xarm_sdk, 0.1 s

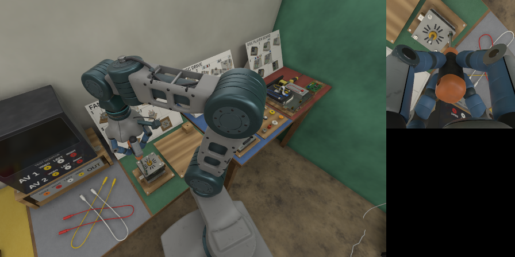R 395 194 1089, 0 0 -100, -23 97 0, 24, tips 0 -22 157, 23 0 157, 0 21 157, -23 0 157. Base. Camera 13 134 1562, 62 -24 -75, -37 -93 0
arm.set_servo_cartesian([394.6, 194.4, 1089.0, 179.8, 0.1, -166.9])
arm.set_gripper_position(127)
arm.move_thumb(0.0, -21.6, 157.1)
arm.move_index(23.3, 0.0, 157.2)
arm.move_middle(0.0, 21.4, 157.5)
arm.move_ring(-23.3, 0.0, 157.3)
base.move(0.0, 0.0, 0.0)

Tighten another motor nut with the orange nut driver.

arm.set_servo_cartesian([394.5, 194.4, 1089.0, 180.3, -0.1, -195.2])
arm.set_gripper_position(50)
arm.move_thumb(0.0, -12.0, 153.1)
arm.move_index(8.4, 0.0, 150.6)
arm.move_middle(0.0, 6.9, 150.7)
arm.move_ring(-8.5, 0.0, 150.6)
